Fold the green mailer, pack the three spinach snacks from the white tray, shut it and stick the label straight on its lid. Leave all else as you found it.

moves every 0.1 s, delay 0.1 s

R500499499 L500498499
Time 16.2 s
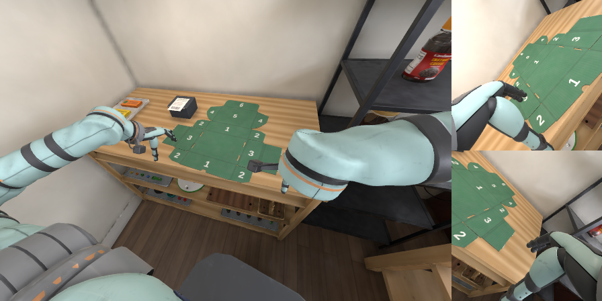C550 R533588295500600500542500591081t513490603i518589604m503590605e593524257 L438600332500600500457500410081t513510603i518411604m503411605e372562263 E526540

L500498499 E490503
R501498498 E466510
R501498498 E439518
E424522
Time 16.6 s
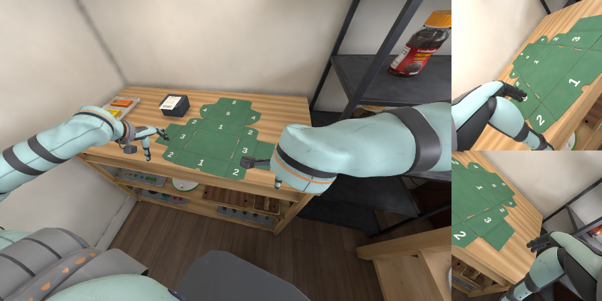C551 R527588298500600500535500594081t513490603i518589604m503590605e590524264 L430600327500600500464500407081t513510603i518411604m503411605e369562253 E522541

E432520
E457513
hold
hold
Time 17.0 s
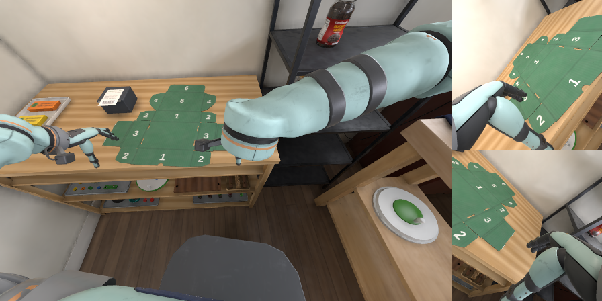C557 R507585303500600500510500599081t513490603i518589604m503590605e577521287 L406597306500600500490500401081t513510603i518411604m503411605e366559219 E507546

hold
hold
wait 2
B500502501
B502509504
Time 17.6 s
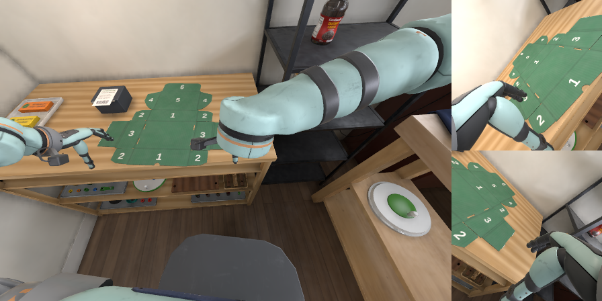C557 R506585303500600500509500600081t513490603i518589604m503590605e576521288 L405597305500600500491500400081t513510603i518411604m503411605e366559217 E506546

B506520508
B509533513
B511544518
B513553521
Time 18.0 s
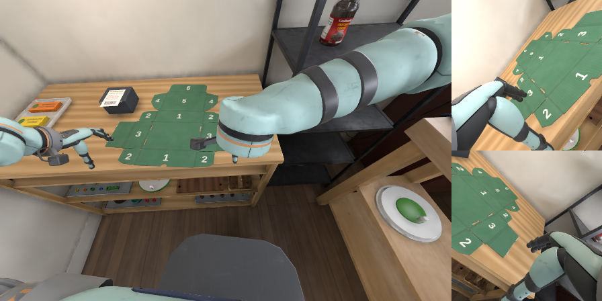C557 R505585303499600500509500600081t513490603i518589604m503590605e573521289 L404597305499600500491500400081t513510603i518411604m503411605e364559218 E506546

B514558523
B514559523
B513557523
B512552522
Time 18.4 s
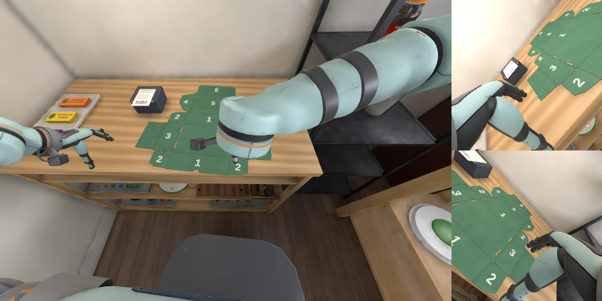C557 R506585303500600500509500600081t513490603i518589604m503590605e576521288 L405598305500600500491500400081t513510603i518411604m503411605e367559217 E506546

B511546519
B509536514
B506524509
B503511505
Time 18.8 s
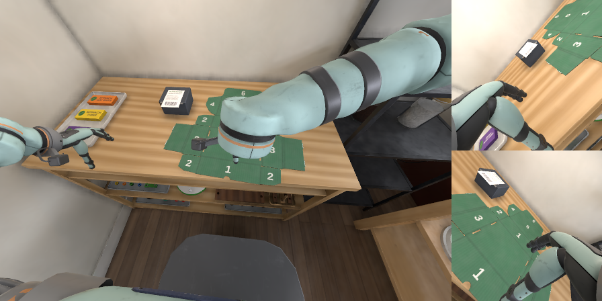C557 R507585303500600500509500600081t513490603i518589604m503590605e576521288 L405598305500600500491500400081t513510603i518411604m503411605e366559217 E506546

hold
hold
hold
hold
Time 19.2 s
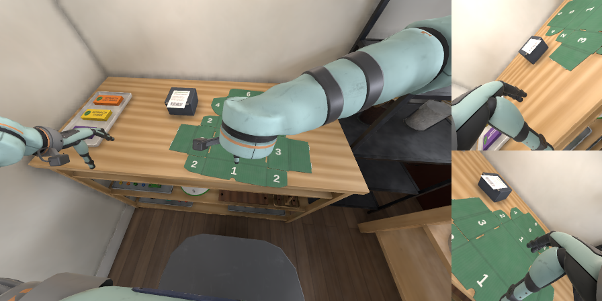C557 R507585303500600500509500600081t513490603i518589604m503590605e576521288 L405597305500600500491500400081t513510603i518411604m503411605e366559217 E506546

hold
hold
hold
L503497498
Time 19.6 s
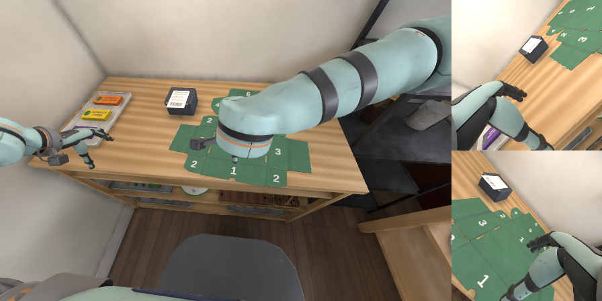C557 R506585303500600500509500600081t513490603i518589604m503590605e576521288 L405598305500600500491500400081t513510603i518411604m503411605e367559217 E506546

hold
hold
Lt509494502i500496498m500498500
Lt536473499i501487494m500491498
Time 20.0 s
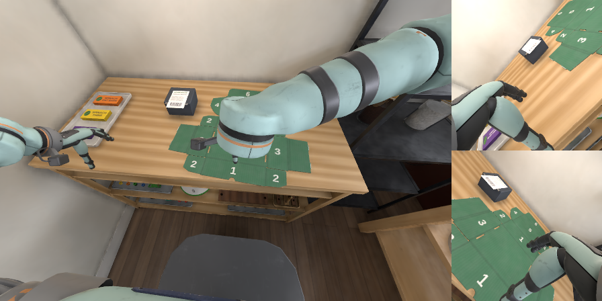C557 R506585303500600500509500600081t513490603i518589604m503590605e576521288 L405597305500600500491500400081t513510603i518411604m503411605e366559217 E506546

Lt550447486i503476485m500478494
Lt538428469i504474481m500471487
Lt501426460i504480483m500476487
Lt486452472i502489489m500486490
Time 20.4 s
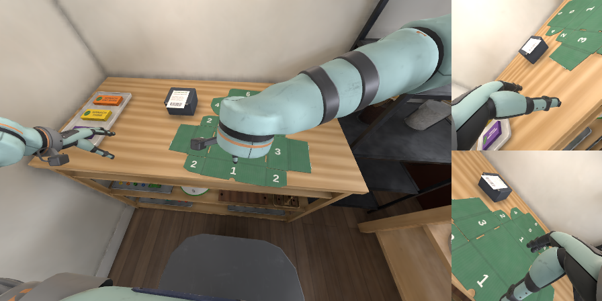C557 R506585303500600500509500600081t513490603i518589604m503590605e576521288 L405597305500600500491500400061t565463592i520391593m503389600e366559217 E506546

Lm500493493
Lt491493497i500498497m500494495
Lt493496499
Rt509506502i500504498m500502500 Lm500498498
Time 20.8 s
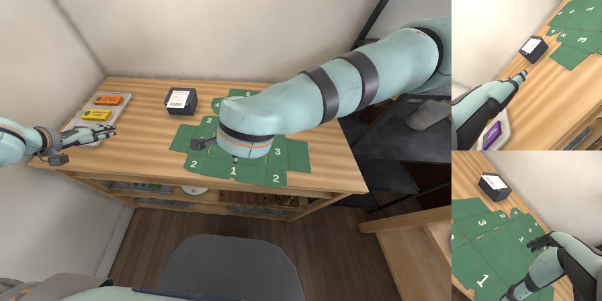C557 R506585303500600500509500600081t513490603i518589604m503590605e576521288 L405597305500600500491500400026t552416564i522380582m503373588e366559217 E506546

Rt536527499i501513494m500509498 Lt497498499m500500499
Rt550553486i503524485m500518495 Lm500498498
Rt538572469i504526481m500529488 Lm500498497
Rt501574460i504520483m500526486
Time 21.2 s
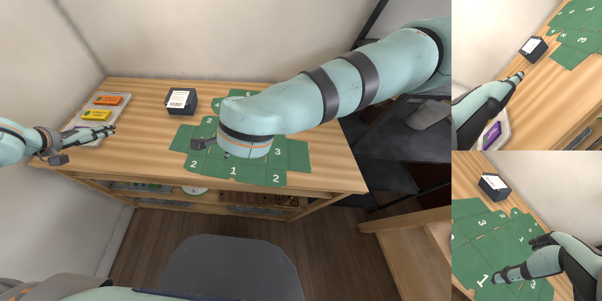C557 R506585303500600500509500600075t547513603i519601599m503599604e576521288 L405597305500600500491500400024t547413563i522380581m503373588e366559217 E506546

Ri502511489 Lt501500500
Rm500509492
Ri500502497m500506494
Rt495503499
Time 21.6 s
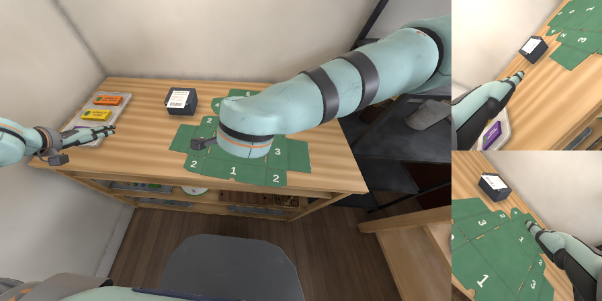C557 R506585303500600500509500600025t552584564i522619583m503625589e576521288 L405597305500600500491500400024t548413562i522380581m503373588e366559217 E506546

R501494498e497487496 L501493499t499499500e499492501
R501485498501500500500e494468489 L501484498501500500500e498479500
R501476497e493458485 L500477497e498468499
R501473497e494459484 L500474497e498464501
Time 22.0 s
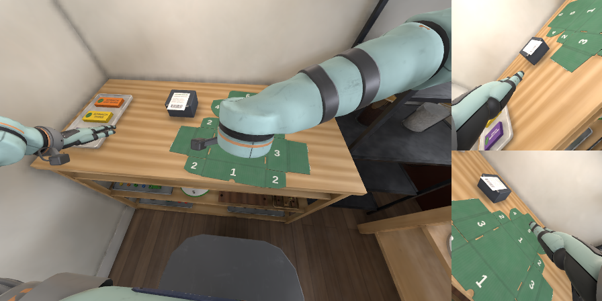C556 R506585304500600500509500600025t547587563i522620581m503629586e575517286 L405597306500600500491500400024t547413562i522380581m503373588e366558218 E506546

R501474499t501500500e495463485 L501474498e499466502
R501481500e496472490 L501480500e499474503
R501486501e494476492 L501486501e499475503
R501493501499500500500e493480495 L501492500499500500500e500478503
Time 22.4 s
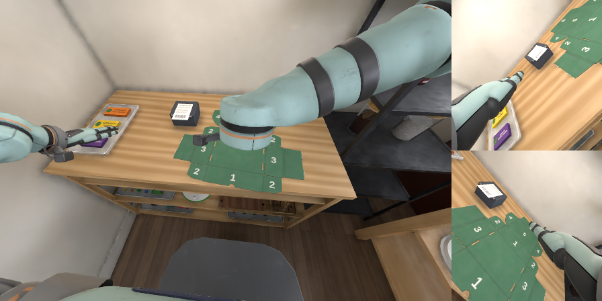C554 R507585310500600501509499600025t548587562i522620581m503629585e573511286 L405597312500600501491501400024t547413562i522380581m503373588e366555224 E506546

R501498500t499501500e495491498 L501497499
Re498500500
hold
hold
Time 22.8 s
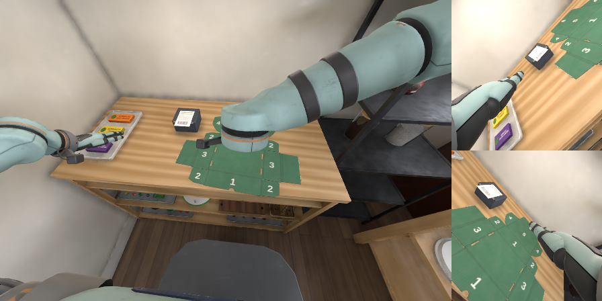C553 R507590313501600500509500600025t547587562i522620581m503629585e572512287 L405602315500600499491499400024t547413562i522380581m503373588e366555228 E506546

hold
Re494489495
Re484477488
R500498498e480472484
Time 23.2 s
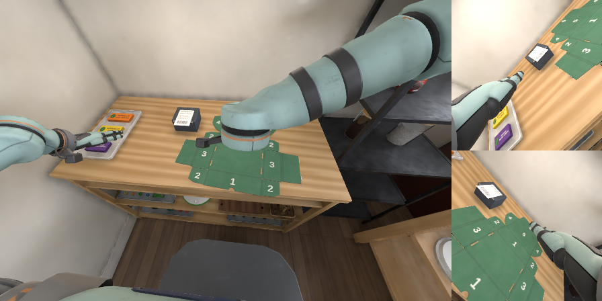C553 R507589312500600500509500600025t547587562i522620581m503629585e571509286 L405601314500600500491500400024t547413562i522380581m503373588e366555227 E506546

Re477472482
Re474473480
Re478479483
hold
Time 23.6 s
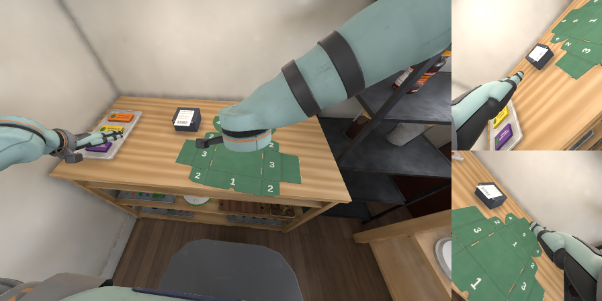C553 R507589312500600500509500600025t547587562i522620581m503629585e561497278 L406601314500600500491500400024t547413562i522380581m503373588e366555227 E506546

hold
hold
R511507501501499500500 L512505503501502500500
R521517502501497500500 L523513507501505500500
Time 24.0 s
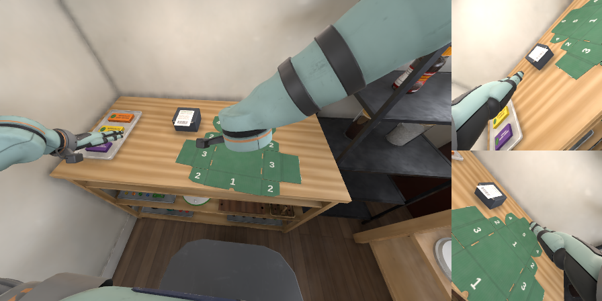C553 R507589312500600500509500600025t547587562i522620581m503629585e559494276 L406601314500600500491500400024t547413562i522380581m503373588e366554227 E506546

R530526503501495501500 L532520511502508500500
R537531504502494501500 L537523514502509499500e504497536
R540533504502494500500e525521513 L538524514502509499500e505530533
R539533504502494500500e527525513 L540524515502510499500
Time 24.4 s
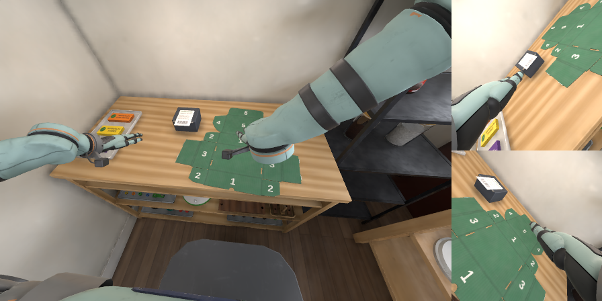C553 R519599314499600502502498600025t547587562i522620581m503629585e568500280 L418609319501600501481502402024t547413562i522380581m503373588e367550240 E506546

R535530503502494500500e537532512 L539523514502510499500
R531529502502495500500e558550509 L537523512502509499500
R522517502e556547502 L527514508502506499500
R512505501e528524498 L512504503
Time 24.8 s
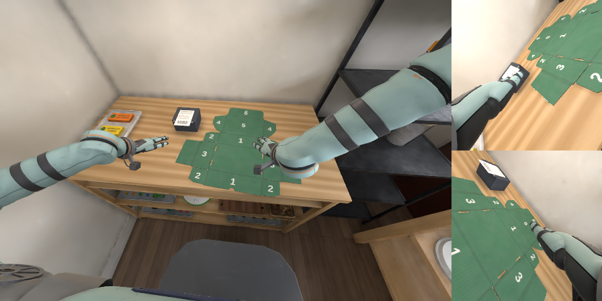C553 R534614316499600504493496600025t547587562i522620581m503629585e586516285 L435621326502600504467504406024t547413562i522380581m503373588e372573251 E506546

Re505507500
hold
L499498498
hold
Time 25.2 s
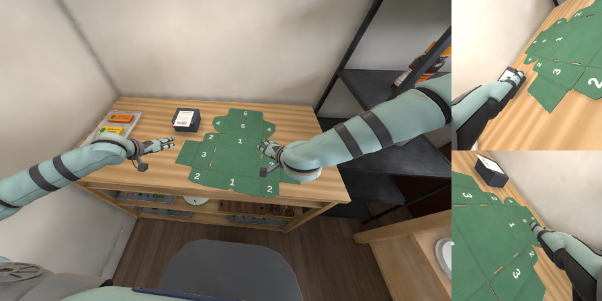C553 R537616317499600505493495600025t547587562i522620581m503629585e592522285 L437623327503600505465505406024t547413562i522380581m503373588e373577253 E506546

hold
hold
R502498499 L502496499
hold
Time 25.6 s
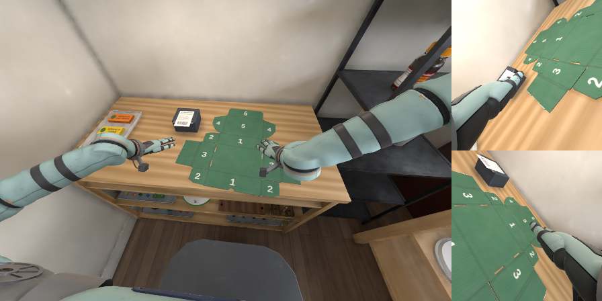C553 R537617317499600505493495600025t547587562i522620581m503629585e592523285 L437623327503600505465505406024t547413562i522380581m503373588e373577253 E506546

hold
hold
R501498499
R502499499e505504499 L504500500500501500500
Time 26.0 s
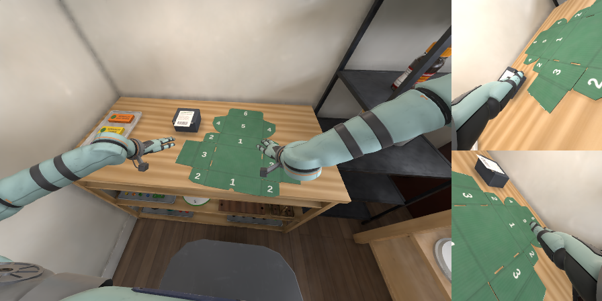C553 R537616317499600505493495600025t547587562i522620581m503629585e593522285 L437623327503600505465505406024t547413562i522380581m503373588e373576253 E506546

R503500500e512509498 L518510506501504500500
R503500500e508509499 L530518512502507500500
Re505503499 L523512509502506500500
L509503502
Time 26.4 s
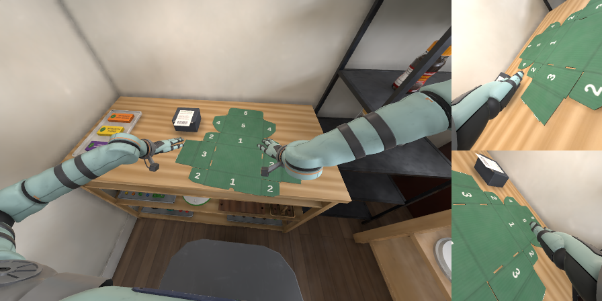C553 R538616317499600505493495600025t547587562i522620581m503629585e596525284 L445628331503600506459507409024t547413562i522380581m503373588e378583257 E506546

hold
L500497498
hold
R501499499500499500500
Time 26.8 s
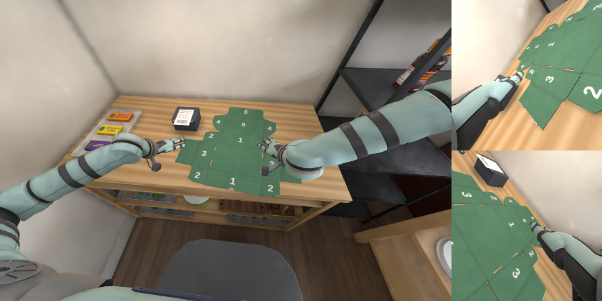C553 R538615317499600505493495600025t547587562i522620581m503629585e596524284 L446627330503600506458507410024t547413562i522380581m503373588e379584258 E506546

L500499499
hold
hold
L500498498
hold
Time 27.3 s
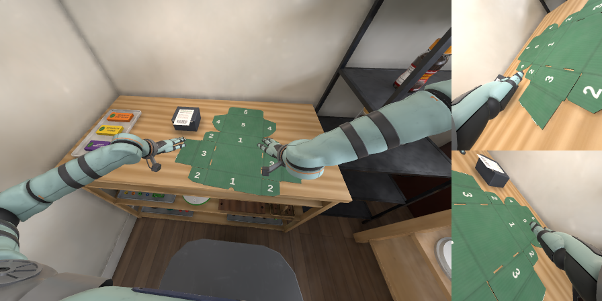C553 R538615317499600505492495600025t547587562i522620581m503629585e596524283 L446627330503600506458507410024t547413562i522380581m503373588e378584258 E506546

hold
R504501500496506504500 L508504503500502500500
R508503500491513508500 L517510506500504500500
R510504501488518513500 L521512508501504500500
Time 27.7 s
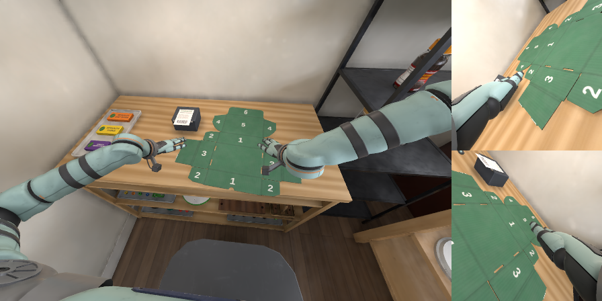C553 R538616317497600502496498600025t547587562i522620581m503629585e597524283 L447628331504600506457507410024t547413562i522380581m503373588e380585259 E506546

R511504501486522517500 L523512509502505500500
R510502502484524520500 L524513509502506499500
R508500503483525522500 L523513509501505499500
R506497504484526524500 L523514508501505500500
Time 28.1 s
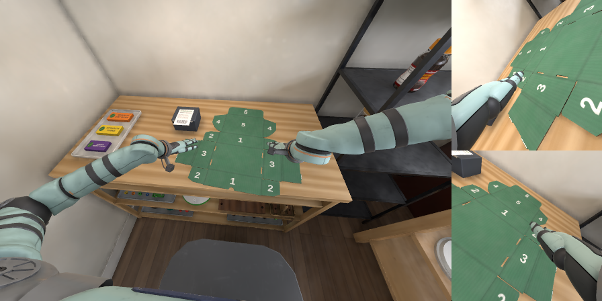C553 R541617317471595486525522594025t547587562i522620581m503629585e605529279 L457635335505600508450509414024t547413562i522380581m503373588e386593264 E506546

R505495505485526525500 L523513508502505500500
R504493506487525526500 L521512508502505499500
R502491507488525527500 L518510507501505499500
R501490508488525528500 L511505503
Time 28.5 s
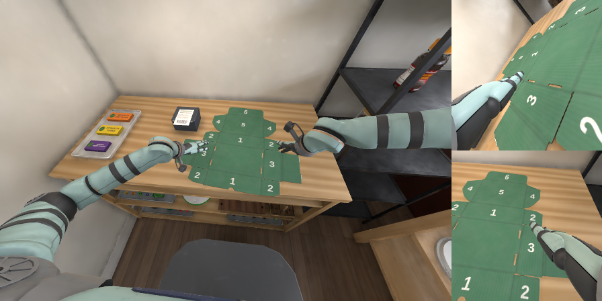C553 R542615320432572485543556571025t547587562i522620581m503629585e615535272 L466641339506599509444510418024t547413562i522380581m503373588e394598269 E506546

R501489509489525529500e514516485
R499489508490524529500e512516487
R498490507490523529500
R497493507489523530500
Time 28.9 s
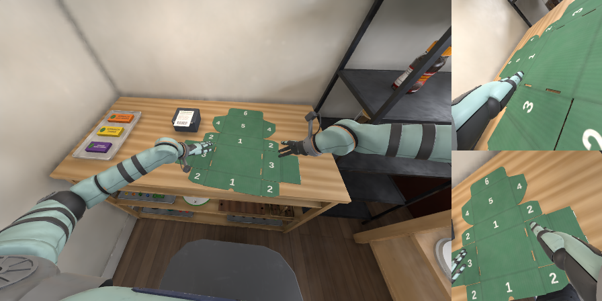C553 R541611325408540503537581546025t547587562i522620581m503629585e621543265 L469644341506599509442511420024t547413562i522380581m503373588e396600270 E506546

R496492506490523530500
R494495503489522530500
R491497499489521531500
R489499495488521531500
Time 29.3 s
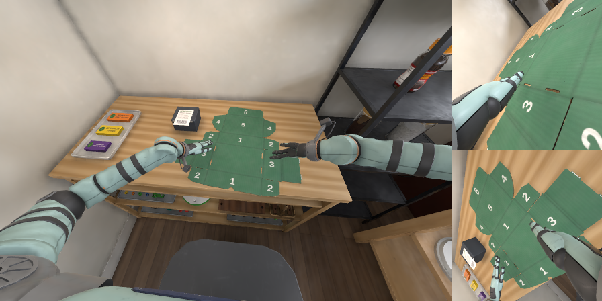C553 R539606329407495537503598520025t547587562i522620581m503629585e625553260 L469643341506599509442511419024t547413562i522380581m503373588e396599270 E506546

R487500493487520531500
R486501491487519531500
R487500489486519531500
R489499488486518531500
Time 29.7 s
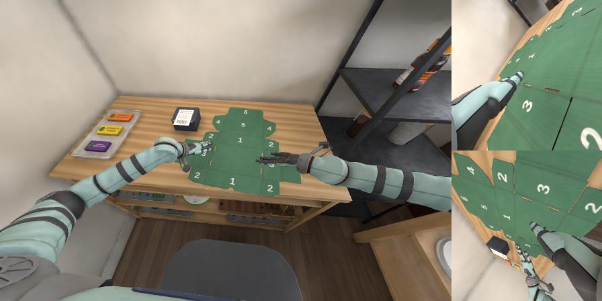C553 R535606328433467567461592506025t547587562i522620581m503629585e626570255 L469643341506599509442511419024t547413562i522380581m503373588e396599270 E506546

R491498488486518531500
R495498488485519531500
R498498489485519531500
R503498490485519530500
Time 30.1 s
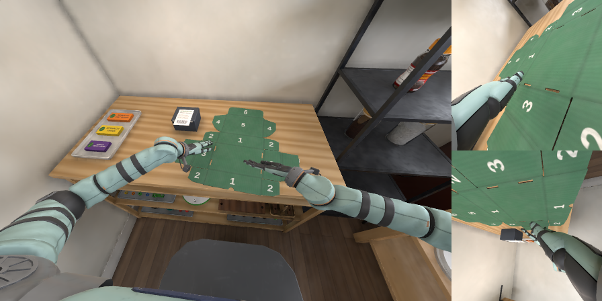C553 R533606324473463589424564504025t547587562i522620581m503629585e623587248 L469643341506599509442511419024t547413562i522380581m503373588e396599270 E506546

R507499492485519530500
R511501493485520529500
R515503494485521529500
R518507496484521528500
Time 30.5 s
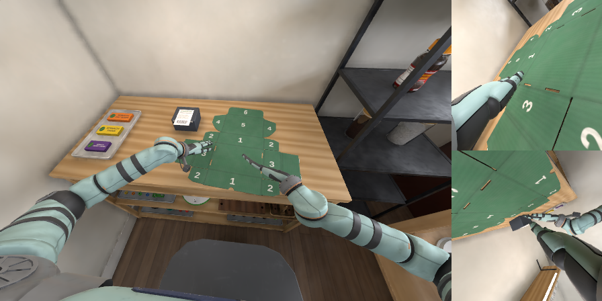C553 R538607321515484598405527519025t547587562i522620581m503629585e616603237 L469643341506599509442511419024t547413562i522380581m503373588e396599271 E506546

R521511497483521527500
R523516498482521527500
R524519499482521527500
R525523500481520527500
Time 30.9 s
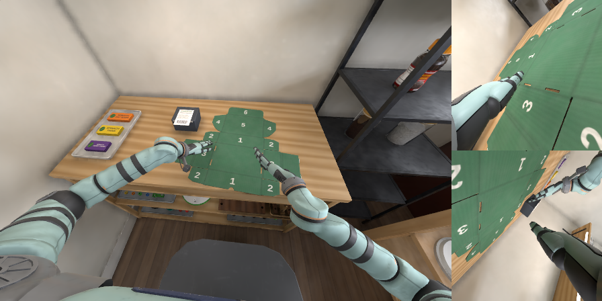C553 R548614320544523587411496546025t547587562i522620581m503629585e606615227 L469643341506599509442511419024t547413562i522380581m503373588e396599271 E506546

R525527501481520527500
R523529502481520527500
R521529502482519528500e481508497
R519526503483519528500e482507502
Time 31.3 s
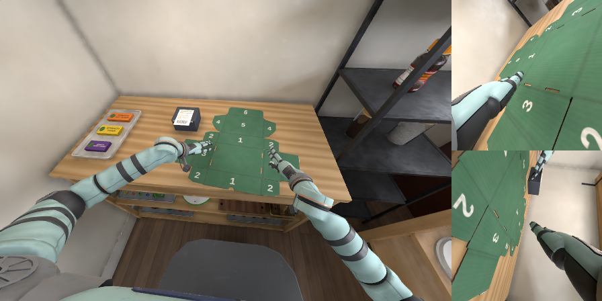C553 R558625320549560563432482571025t547587562i522620581m503629585e596622222 L469643341506599509442511419024t547413562i522380581m503373588e396599271 E506546

R516523504483520528500e481507507
R512517505484519527500e480507512
R509510505485517525500
R506505504488514521500
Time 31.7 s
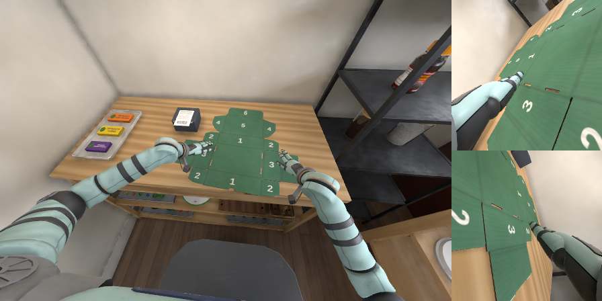C553 R566640322526593526469483593025t547587562i522620581m503629585e588625224 L469644341506599509442511419024t547413562i522380581m503373588e397600271 E506546

R504501503491511516500
R502499501495506508500
hold
R500498499500500500500
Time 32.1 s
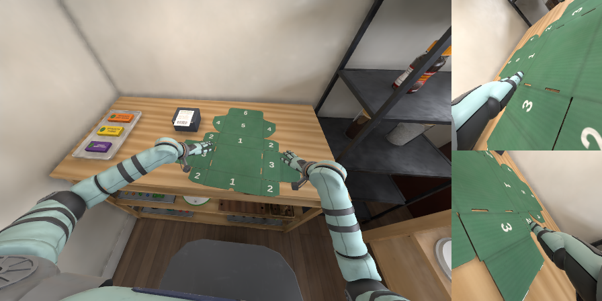C553 R567642322506599509487492599025t547587562i522620581m503629585e583626229 L469644341506599509442511419024t547413562i522380581m503373588e397600271 E506546

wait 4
R500499499
R499499498
hold
hold
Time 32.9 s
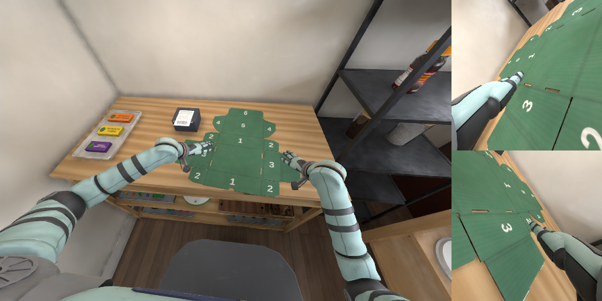C553 R567642322505599509488492599025t547587562i522620581m503629585e583626229 L469644341506599509442511419024t547413562i522380581m503373588e397600271 E506546

hold
R501510499501493503500 L501507499
R502521498501488506500 L501515498
R503522498501491505500 L501516498
R502519498 L501514498
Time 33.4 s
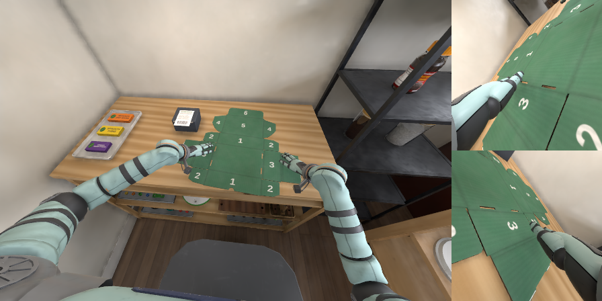C553 R567647322500600509479491597025t547587562i522620581m503629585e587625227 L469648341506599509442511419024t547413562i522380581m503373588e398601270 E506546

R500516499501499501500 L500513499
R499513498 L499512498
R499510494499499500500m501497504 L499510492499499501500
R499507489m502497504 L499506484m501501501
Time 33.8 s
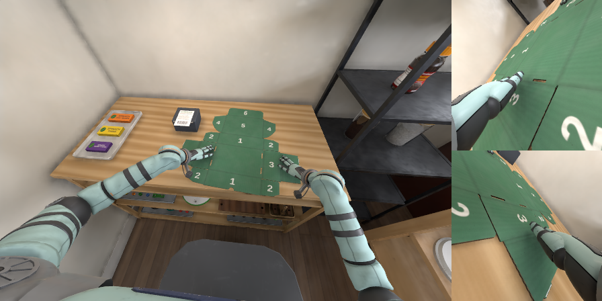C553 R567653322498599512476488596027t547587562i522622580m503632581e588625224 L470652341507599510442512420026t547413562i522379581m503370584e399604269 E506546

R499504480497498499500i502497504m503495507 L498504472498498501500
R499503470497496499500m503493509 L497503460498497501500i502503503m503503503
R499503466497495499500i502496506 L496502454498497502500i502503504m504504504
R499503466497496500500i502495506m503491511 L497502453498497502500m504504505
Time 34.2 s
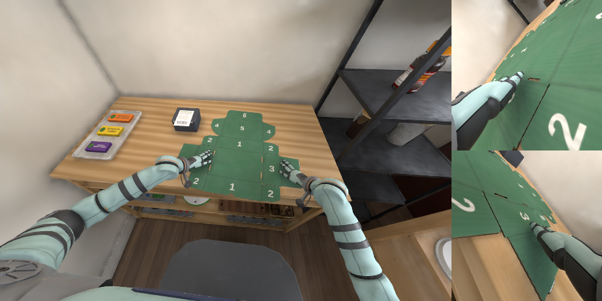C553 R567654314497599513474487596030t547587562i522625575m503635577e589625216 L469654330508599511445513417028t547413562i521377578m502367580e396607259 E506546

R499503469497496500500i502493509m503491511 L498503457498497502500m504505505
R499503473497496499500i501492510m503490512 L499503461497497502500i501505506m503505505
R499504479497497499500i501492509m502490512e502497485 L499503470497498501500m503505505
R500504485496497499500i501491509m502489512e501498491 L499503479m503506505
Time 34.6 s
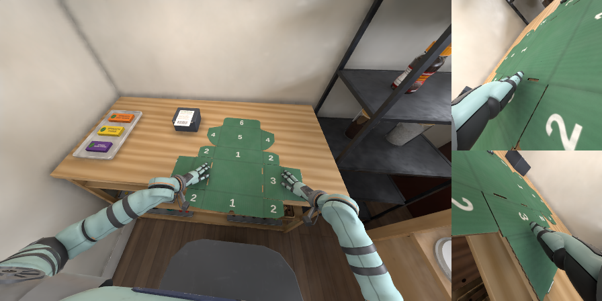C553 R567654302496599513469486594029t547587562i523624578m503634579e592623204 L468654313506599512450514414028t547413562i522377578m503367580e393611245 E506546

R500504492m502489513 L500503488i501505506
Rm503489513 Li501506507m503506505
Rm503488513 Lm503509508
Rm503486515 Lm502508509
